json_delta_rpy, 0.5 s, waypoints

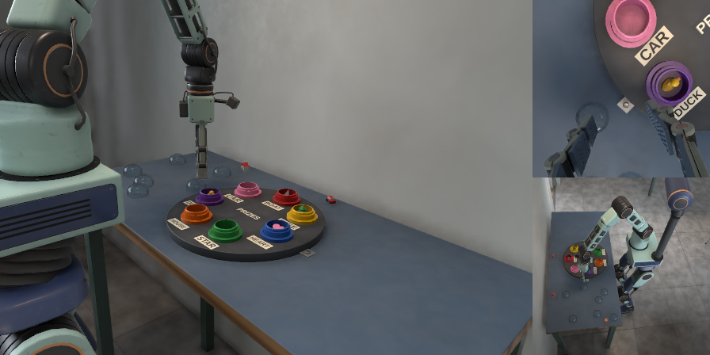R 434 172 83, 0 0 -100, -53 -85 0, 68. Base. Camera -154 -673 412, 66 68 -33, 73 -69 4

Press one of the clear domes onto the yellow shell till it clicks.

{"arm": {"position": {"x": 18.1, "y": 47.3, "z": -14.9}, "rotation": {"roll": 0.2, "pitch": -0.5, "yaw": 34.8}}, "base": {"forward": 0.0, "left": 0.1, "turn_left": 0.0}}
